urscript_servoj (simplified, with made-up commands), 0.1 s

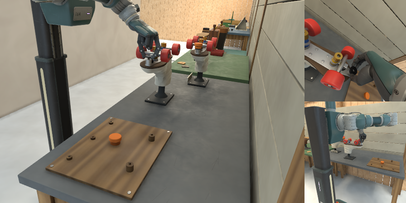R joints 96 48 -104 131 45 -77 92, 479 -76 1008, 6 3 -100, 100 0 6, 25, tips 15 28 124, 24 67 125, 6 68 125, -10 43 56, -22 42 51. Torso joints 733. Base. Camera 814 -921 1199, -32 86 -40, 93 36 5
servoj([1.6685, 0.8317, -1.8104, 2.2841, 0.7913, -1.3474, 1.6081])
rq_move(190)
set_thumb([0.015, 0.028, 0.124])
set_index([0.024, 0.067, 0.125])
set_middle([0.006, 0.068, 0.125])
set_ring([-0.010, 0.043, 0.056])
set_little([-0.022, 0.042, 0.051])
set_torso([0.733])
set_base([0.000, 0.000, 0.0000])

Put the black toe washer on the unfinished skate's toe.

servoj([1.6580, 0.8299, -1.8148, 2.2830, 0.7779, -1.3459, 1.6136])
rq_move(230)
set_thumb([0.015, 0.038, 0.122])
set_index([0.023, 0.062, 0.124])
set_middle([0.006, 0.063, 0.124])
set_ring([-0.010, 0.042, 0.057])
set_base([0.000, 0.000, 0.0002])
